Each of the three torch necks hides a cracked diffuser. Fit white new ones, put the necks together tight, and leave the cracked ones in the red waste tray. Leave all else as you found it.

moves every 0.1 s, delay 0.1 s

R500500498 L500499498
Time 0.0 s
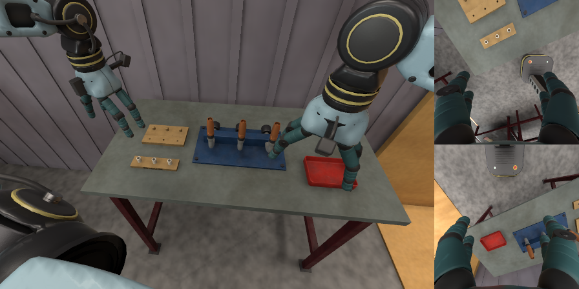C547 R542576306500600500415500552112t519434631i519566631m481566631r481434631e594532250 L438583345500600500586500448112t519566631i519434631m481434631r481566631e399512281 E531547

B503500504
B511500513
B522500527
R502500502 B533501540
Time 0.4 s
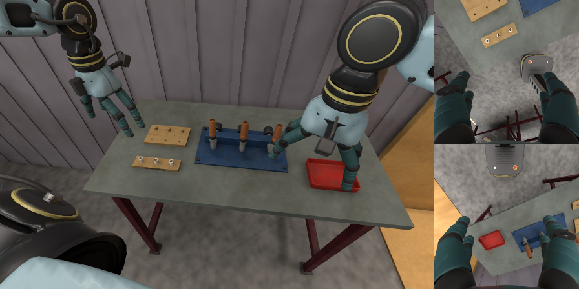C547 R542576307500600500415500552112t519434631i519566631m481566631r481434631e594532250 L438583346500600500585500448112t519566631i519434631m481434631r481566631e400512282 E531547

B542502551
B548503559
B552503564
B553503566
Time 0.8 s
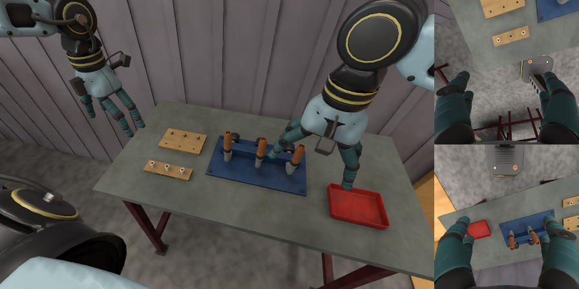C547 R542576307500600500415500552112t519434631i519566631m481566631r481434631e592532246 L437583346500600500586500448112t519566631i519434631m481434631r481566631e399512281 E531547

L499499497 B552503564
B548502560
B542502552
B534501542
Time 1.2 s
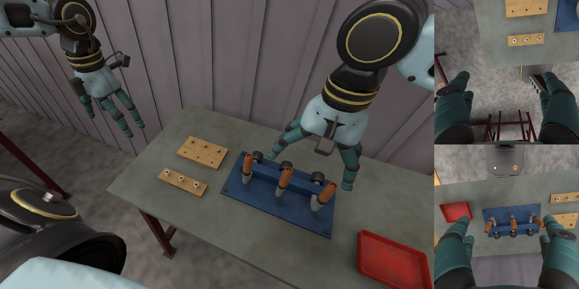C547 R542576306500600500415500552112t519434631i519566631m481566631r481434631e593532246 L437583345500600500586500448112t519566631i519434631m481434631r481566631e399512280 E531547

B524501529
B512500516
hold
hold
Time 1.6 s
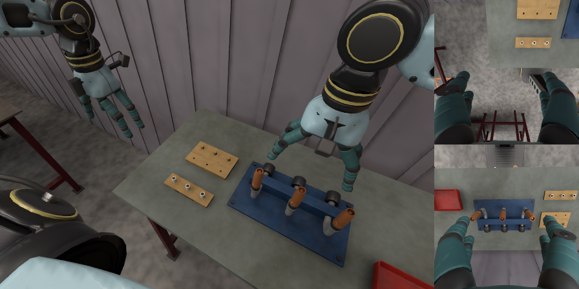C547 R542576305500600500415501552112t519434631i519566631m481566631r481434631e593531248 L437583344500600499586500448112t519566631i519434631m481434631r481566631e399512278 E531547

hold
hold
hold
R501501501
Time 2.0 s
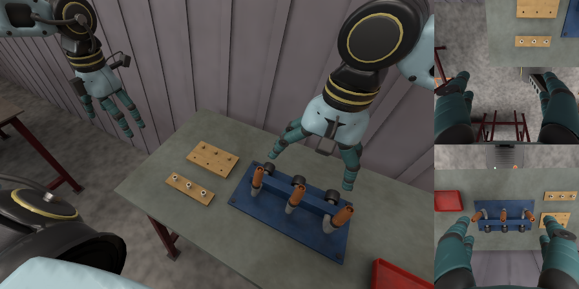C547 R542576307500600500415500552112t519434631i519566631m481566631r481434631e594532251 L438583346500600500585500448112t519566631i519434631m481434631r481566631e400512281 E531547

hold
hold
hold
hold
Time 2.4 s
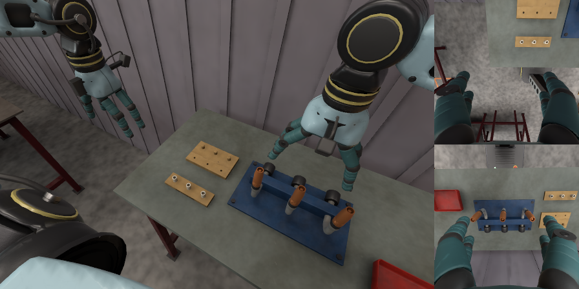C547 R542576306500600500415500552112t519434631i519566631m481566631r481434631e594532250 L438583345500600500586500448112t519566631i519434631m481434631r481566631e399512280 E531547

hold
hold
hold
E497501
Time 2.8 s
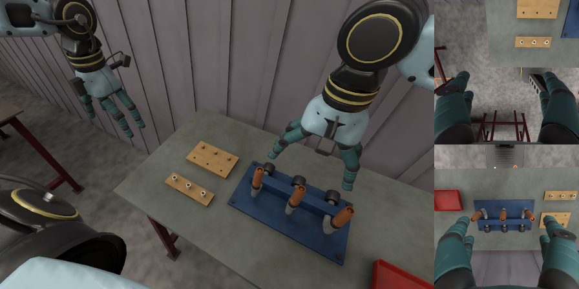C547 R542576306500600500415500552112t519434631i519566631m481566631r481434631e594532250 L438583345500600500585500448112t519566631i519434631m481434631r481566631e399512280 E531547

E479507
E449516
E418526
E399531
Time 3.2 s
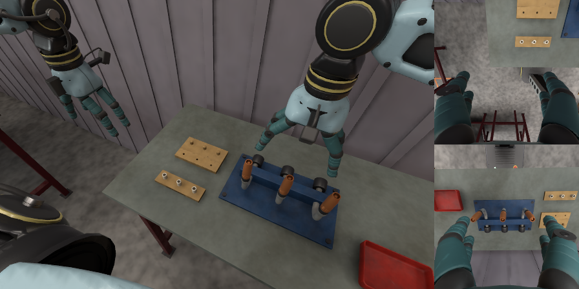C549 R533575311500600500409500542112t519434631i519566631m481566631r481434631e591531261 L425582338500600500591500458112t519566631i519434631m481434631r481566631e394511270 E524549

E402531
E425523
hold
hold
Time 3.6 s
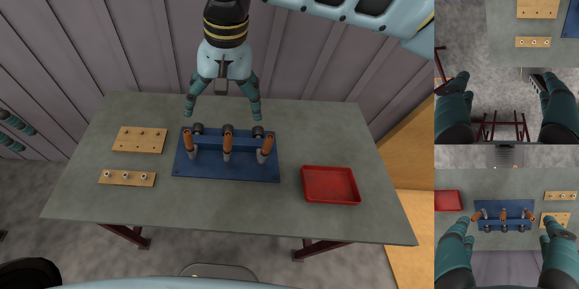C556 R500573320500600500400500505112t519434631i519566631m481566631r481434631e572528295 L389580305500600500600500495112t519566631i519434631m481434631r481566631e386509229 E503556

hold
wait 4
R501500499
R499501502501500502500
R496503507504499505500
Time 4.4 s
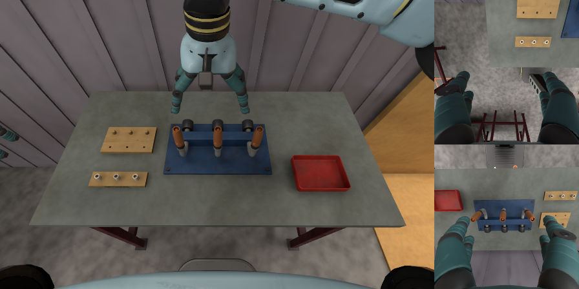C557 R496573320500600500400500501112t519434631i519566631m481566631r481434631e569528298 L386579300500600500600500499112t519566631i519434631m481434631r481566631e386509225 E500557

R492505514507498510500
R487507522511496514500
R483507530515494519500
R479506537519492523500
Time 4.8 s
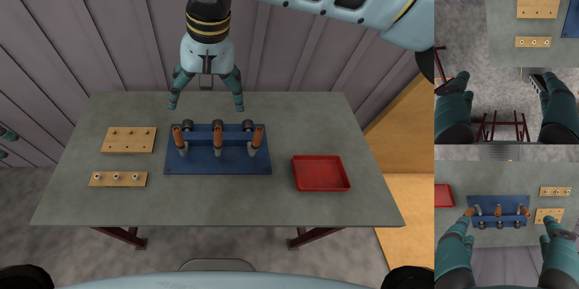C557 R494574324492600506400492499112t519434631i519566631m481566631r481434631e571530298 L386579300500600500600500499112t519566631i519434631m481434631r481566631e387509225 E500557

R476502541524490527500e521519500
R474496545529488530500e525520498
R474487545534485532500e528521496
R476478542539482533500
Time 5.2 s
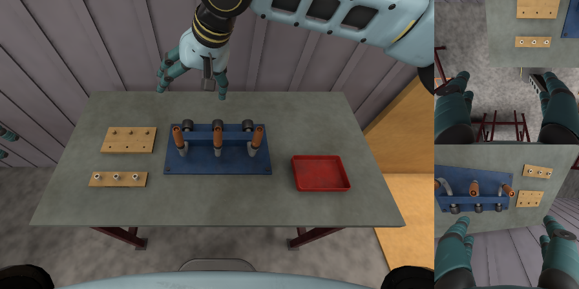C557 R486575337466591525406469485112t519434631i519566631m481566631r481434631e576536298 L386579300500600500600500499112t519566631i519434631m481434631r481566631e386509225 E500557

R479469534544479533500
R483465523548476532500e533530490
R484481509549473526500e526526491
R481496497544472523500e516516494
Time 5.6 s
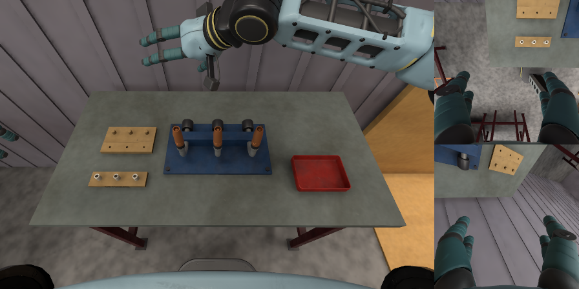C557 R477567350432557547427454450112t519434631i519566631m481566631r481434631e586543296 L386579300500600500600500499112t519566631i519434631m481434631r481566631e386509225 E500557

R478483483533473527500e507506497
R478459467520470531500e504499498
R483445448508463529500e504498498
R491454432499456519500e503495498
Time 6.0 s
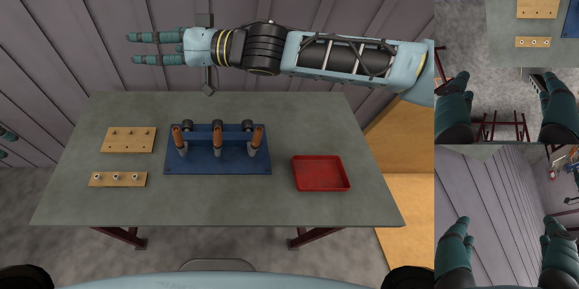C557 R469560348410515540457465416112t519434631i519566631m481566631r481434631e589546295 L386579300500600500600500499112t519566631i519434631m481434631r481566631e386509225 E500557

R502479423493452502500e503494498
R514509425489454484500e501494499
R527536436487460467500e501494499
R540557454487470452500e501495499
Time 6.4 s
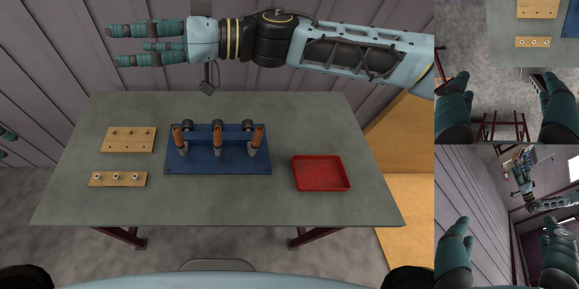C557 R467549326400503494504459409112t519434631i519566631m481566631r481434631e591545294 L386579300500600500600500499112t519566631i519434631m481434631r481566631e386509225 E500557

R553568474488482442500e500493499
R564570495491496435500e500493499
R573565513494509434500e498491500
R578555527498519435500e500493499
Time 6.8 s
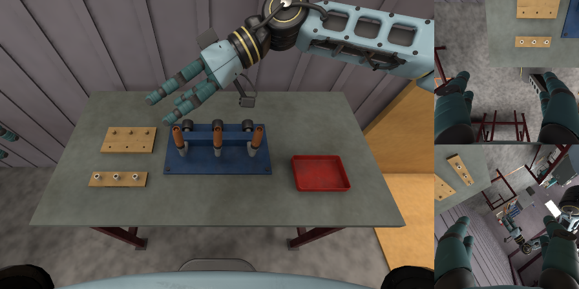C557 R481568313420549466501444417112t519434631i519566631m481566631r481434631e592543293 L386579300500600500600500499112t519566631i519434631m481434631r481566631e386509225 E500557

R579542535502527440500e498492500
R577529538506531446500e497494501
R571517538509533453500e498493500
R563508534510531460500e497496501
